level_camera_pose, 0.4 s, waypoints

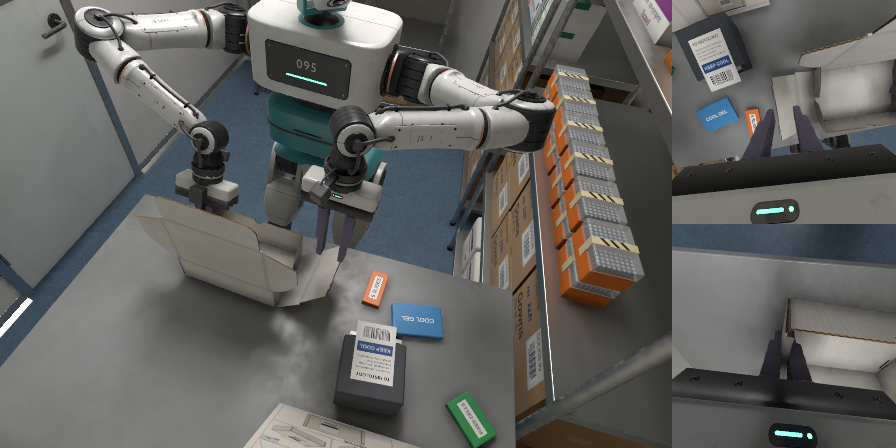R -255 767 563, -13 92 -36, 94 0 -34, 9. L 36 618 450, -5 99 -13, -94 0 34, 32. Base. Camera 786, 6 77 64, 100 -7 0
R436692391487592464594500466009 L509655362495599487406500534032 B500500500

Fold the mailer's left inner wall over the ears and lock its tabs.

R436693391487593465594500466000 L523665358496599487406500533035
